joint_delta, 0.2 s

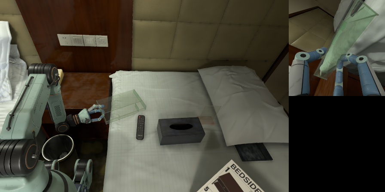R joints -1 61 118 -114 96 12, 427 -219 577, 43 -90 1, 0 -1 -100, 28, tips 0 -36 146, 7 13 141, -6 13 141. Torso joints 17. Base. Camera -297 -386 1444, 70 -9 -71, -6 -100 7

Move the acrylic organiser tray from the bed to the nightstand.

R500478517500499496485t500534485i491476488m508475488 B500500500
